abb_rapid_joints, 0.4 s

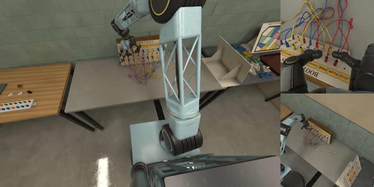R joints -8 30 15 94 -32 56 -61, 770 143 218, 19 -27 -94, -13 94 -30, 27, tips 0 -27 158, 30 123 158, 0 24 160, -30 124 157. Torso joints 496. Base. Camera 9 194 782, 52 -8 -85, -14 -99 0
MoveAbsJ [-7.8,30.2,14.5,94.0,-32.1,55.8,-61.2], vmax, fine, tool0;
g_MoveTo 27.0;
Set_thumb [0.0,-26.7,157.6];
Set_index [30.3,123.2,158.4];
Set_middle [0.0,23.6,159.9];
Set_ring [-30.3,124.2,157.3];
Set_torso [495.6];
Set_base [0.0,0.0,0.0];

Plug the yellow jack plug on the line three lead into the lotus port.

MoveAbsJ [1.0,21.5,13.6,103.3,-27.6,53.5,-67.2], vmax, fine, tool0;
g_MoveTo 26.4;
Set_thumb [0.0,-26.3,157.6];
Set_index [30.3,124.9,157.2];
Set_middle [0.0,23.4,160.0];
Set_ring [-30.3,124.5,157.0];
